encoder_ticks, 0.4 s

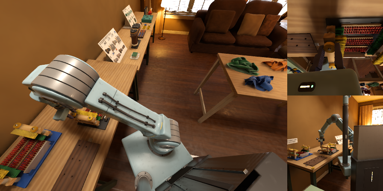R joints -57 37 -15 93 -5 61 139, 428 400 939, 0 0 -100, 89 -46 0, 27. Torso joints 486. Camera 4 150 1463, 52 -28 -81, -47 -88 0
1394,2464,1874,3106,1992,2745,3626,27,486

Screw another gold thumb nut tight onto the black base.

1350,2466,1808,3119,2041,2746,3815,1,486
